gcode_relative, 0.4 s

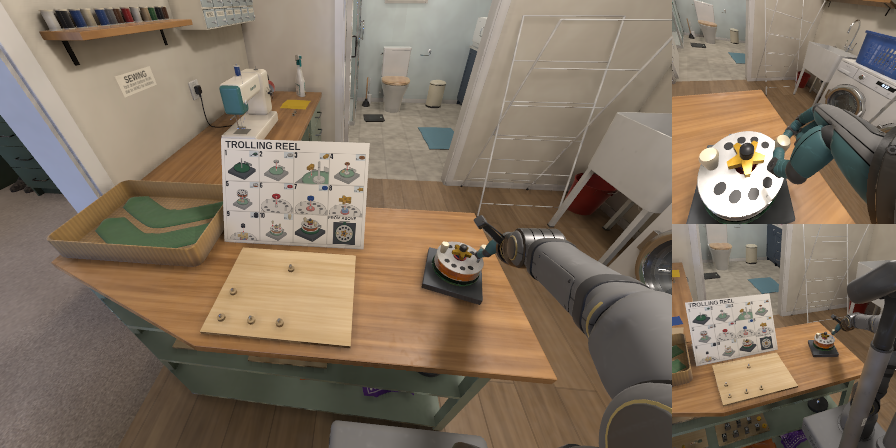R 494 -139 111, 39 31 -87, 62 -78 0, 6, tips 15 26 90, 15 51 91, 6 38 53. Base. Camera 24 166 566, 76 7 -64, 9 -100 0

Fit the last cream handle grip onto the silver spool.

G91 G1 X-0.6 Y-0.6 Z-2.7 A0.0 B0.0 C0.0 S0.0
